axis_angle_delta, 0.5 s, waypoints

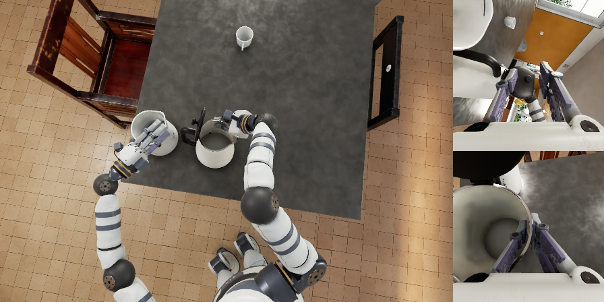R 547 -286 924, 56 37 -74, 56 -83 1, 6. L 606 -102 1042, 21 -97 -12, 30 -5 95, 42. Camera 310 -145 1878, 14 -10 -98, -59 -81 0

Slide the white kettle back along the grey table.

right position: -0.3 -1.3 0.0; rotation: 0.17 -0.08 0.98 5.5; gripper: 0.0
left position: -0.1 0.0 0.0
